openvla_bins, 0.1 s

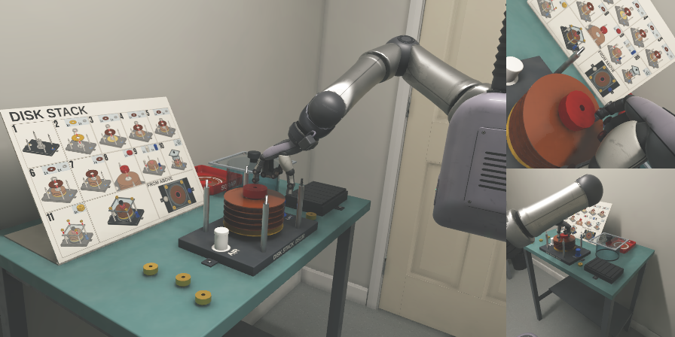R 42 41 873, -5 96 27, -87 -17 46, 44, tips 12 2 104, 11 81 104, 5 36 62, -8 34 55. Base. Camera 388, 5 -96 -27

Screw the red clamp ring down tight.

122 131 117 128 128 128 132 128 128 128 128 126 128 128 128 128 128 128 128 128 128 128
